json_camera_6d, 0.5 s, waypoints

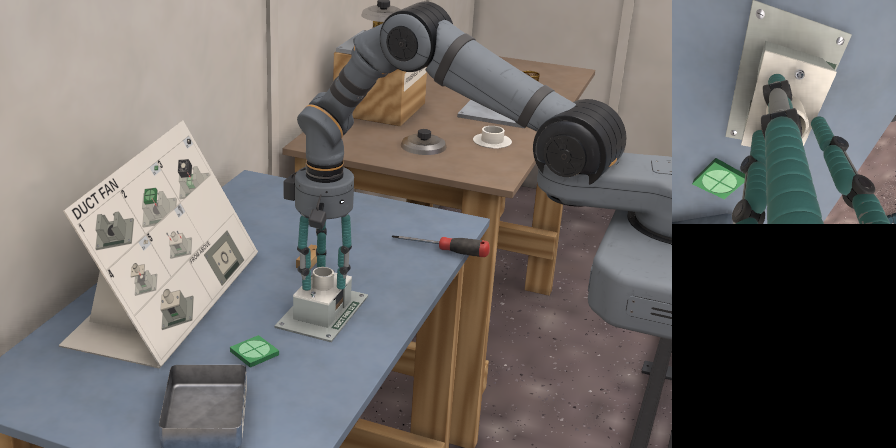R -23 94 1800, -2 89 45, 81 -25 53, 54. Base. Camera 1792, 2 -89 -45
{"arm": {"position": [-0.023, 0.094, 1.800], "rotation": [-0.587, -0.379, 0.716, 0.810, -0.253, 0.529], "gripper": 0.054}, "base": [0.000, 0.000, 0.000]}

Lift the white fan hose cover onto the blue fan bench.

{"arm": {"position": [-0.022, 0.095, 1.800], "rotation": [-0.599, -0.374, 0.708, 0.800, -0.259, 0.541], "gripper": 0.027}, "base": [0.000, 0.000, 0.000]}
